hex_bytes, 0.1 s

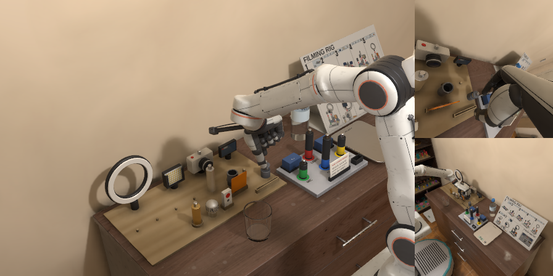R 110 946 1295, 21 98 0, 13 -3 99, 27, tips 21 33 177, 22 100 178, 9 62 106, -14 57 94, -31 55 85. Base. Camera 1862, -4 55 83, 100 7 0

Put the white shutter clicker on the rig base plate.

87F7897D27E680771FCDD800800800800800800800800800800800800800800800800800800
